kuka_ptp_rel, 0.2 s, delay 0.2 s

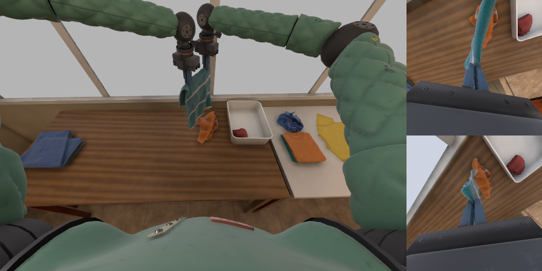R joints 96 23 -92 82 95 -90 -90, 885 -14 432, 0 1 -100, -52 -85 -1, 5. L joints 114 32 -115 107 106 -74 36, 742 73 432, 0 0 -100, -52 -85 0, 5. Torso joints 843. Base. Head 0 52. Camera 144 1 794, 61 0 -80, 0 -100 0

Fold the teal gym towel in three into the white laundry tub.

R: PTP_REL {A1 -0.01, A2 0.39, A3 0.07, A4 -1.11, A5 -0.33, A6 0.04, A7 -6.50}
R: GRIP(4.5)
L: PTP_REL {A1 0.00, A2 -2.74, A3 0.09, A4 -1.77, A5 1.09, A6 0.83, A7 5.60}
L: GRIP(0.0)
SET_torso({t1 -1.2})
